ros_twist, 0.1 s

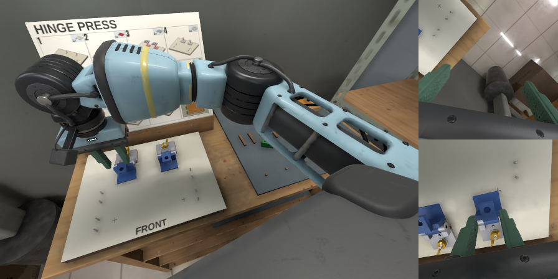R 501 85 92, 0 0 -100, 11 99 0, 33. L 399 308 242, -1 0 -100, -42 91 0, 110. Base. Head -25 48. Camera 197 -33 424, 61 -28 -74, -42 -91 0

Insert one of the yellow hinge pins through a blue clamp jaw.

right_twist: {linear: {x: -0.002, y: 0.001, z: 0.042}, angular: {x: 0.00, y: 0.00, z: 0.00}}
right_gripper: {position: 0.033}
left_twist: {linear: {x: 0.000, y: 0.000, z: 0.000}, angular: {x: 0.00, y: 0.00, z: 0.00}}
left_gripper: {position: 0.110}
cmd_vel: {linear: {x: 0.000, y: 0.000}, angular: {z: 0.00}}
head: {pan: 0.00, tilt: 0.00}
